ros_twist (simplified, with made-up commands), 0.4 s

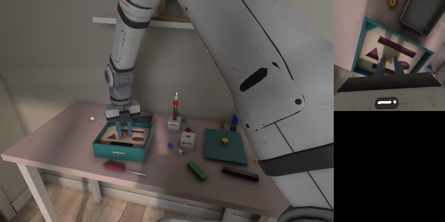R 496 350 56, 1 0 -100, 48 -88 0, 23. Base. Camera -28 170 468, 86 5 -50, 8 -100 4

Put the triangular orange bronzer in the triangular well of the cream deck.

twist: {linear: {x: 0.038, y: 0.012, z: 0.068}, angular: {x: 0.01, y: 0.01, z: 0.11}}
gripper: {position: 0.047}
cmd_vel: {linear: {x: 0.000, y: 0.000}, angular: {z: 0.000}}
